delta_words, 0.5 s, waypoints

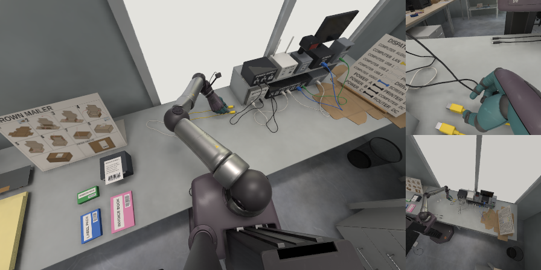R 147 700 571, 66 74 12, 19 -1 -98, 12, tips 15 28 124, 15 66 125, 7 44 74, -10 40 66, -21 39 60. Base. Head -6 61. Camera 752, 0 87 49, 100 0 0

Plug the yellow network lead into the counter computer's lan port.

R right 33 down 38 away 7 cw 1 close 1t500499500i500499500m500499499r500500500l500500500 B500500500
